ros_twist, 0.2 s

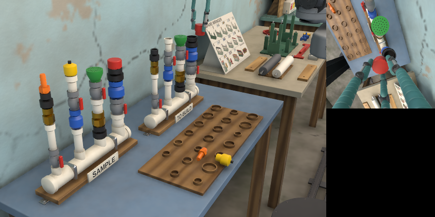R 636 48 1127, 5 7 -100, 93 37 7, 47. Base. Camera -55 1526 1504, 46 -78 -43, -86 -51 0

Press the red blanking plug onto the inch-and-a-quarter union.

twist: {linear: {x: 0.121, y: 0.009, z: 0.017}, angular: {x: -0.13, y: 0.10, z: -0.37}}
gripper: {position: 0.038}
cmd_vel: {linear: {x: 0.000, y: 0.000}, angular: {z: 0.00}}
